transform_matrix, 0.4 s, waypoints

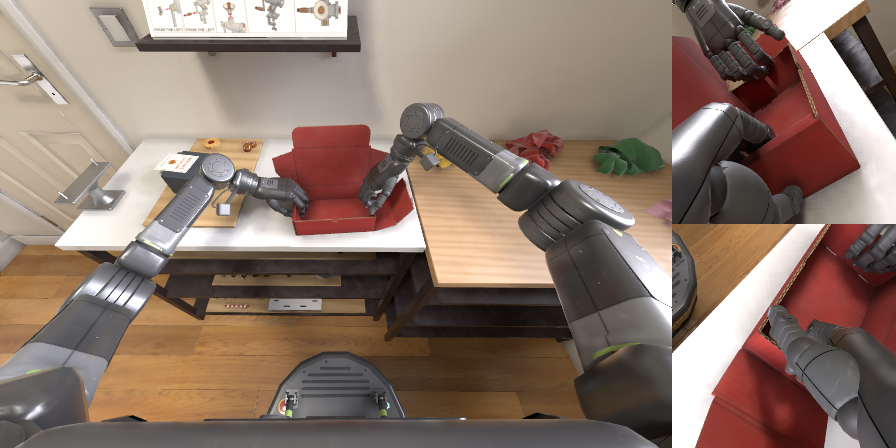R 531 -146 59, -4 -31 -95, -9 95 -31, 0, tips 64 95 79, 23 80 105, 5 85 112, -13 78 106, -31 68 91. L 520 111 25, 2 -32 -95, -9 94 -32, 8, tips 15 -38 122, 21 -60 124, 5 -62 124, -12 -63 121, -28 -66 109. Base. Camera 102 0 537, 60 0 -80, -1 -100 0
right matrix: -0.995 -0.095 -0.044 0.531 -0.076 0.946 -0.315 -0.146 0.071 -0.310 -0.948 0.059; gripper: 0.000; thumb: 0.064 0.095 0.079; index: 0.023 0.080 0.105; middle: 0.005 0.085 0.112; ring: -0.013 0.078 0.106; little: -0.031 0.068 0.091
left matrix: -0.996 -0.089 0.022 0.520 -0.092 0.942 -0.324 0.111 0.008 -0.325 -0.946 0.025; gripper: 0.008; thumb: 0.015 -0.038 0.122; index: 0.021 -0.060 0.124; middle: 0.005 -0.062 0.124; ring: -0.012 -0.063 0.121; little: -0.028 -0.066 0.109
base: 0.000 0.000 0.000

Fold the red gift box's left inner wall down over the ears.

right matrix: -0.995 -0.085 -0.055 0.530 -0.061 0.937 -0.344 -0.149 0.081 -0.339 -0.937 0.050; thumb: 0.065 0.095 0.079; index: 0.023 0.081 0.106; middle: 0.005 0.086 0.112; ring: -0.015 0.081 0.108
left matrix: -0.995 -0.097 0.026 0.520 -0.100 0.940 -0.325 0.110 0.008 -0.326 -0.945 0.024; gripper: 0.000; thumb: 0.018 -0.062 0.112; index: 0.020 -0.047 0.119; middle: 0.005 -0.055 0.122; ring: -0.012 -0.059 0.121; little: -0.028 -0.062 0.108
